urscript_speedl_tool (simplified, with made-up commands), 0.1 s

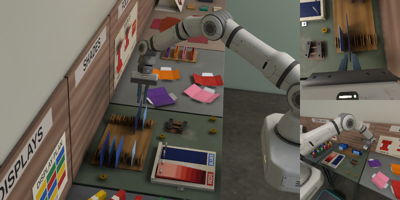R 16 981 1647, -7 91 -41, -99 -1 16, 14. Base. Camera 1067, 3 51 86, 100 -5 0

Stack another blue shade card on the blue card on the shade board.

speedl(in_tool([-0.007, -0.002, 0.013, 0.00, 0.00, 0.00]), a=5)
rq_move(221)
set_base([0.000, 0.000, 0.00])
